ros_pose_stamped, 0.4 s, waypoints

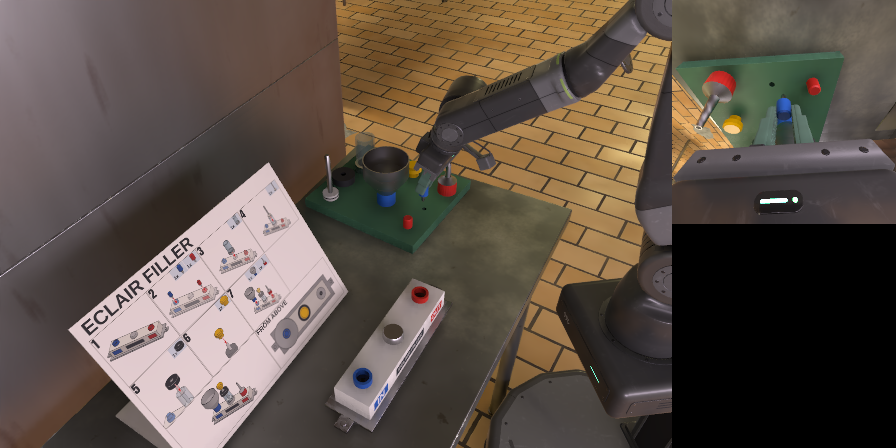R 415 -311 957, 25 -21 -95, 64 76 0, 19. Camera 625 575 1668, -2 -74 -67, -99 8 -7
pose: {position: {x: 0.4150, y: -0.3106, z: 0.9573}, orientation: {x: 0.338, y: 0.927, z: -0.056, w: 0.154}}
gripper: {position: 0.0188}

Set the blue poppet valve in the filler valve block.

pose: {position: {x: 0.4528, y: -0.2274, z: 0.9809}, orientation: {x: 0.271, y: 0.950, z: -0.043, w: 0.148}}
gripper: {position: 0.0164}
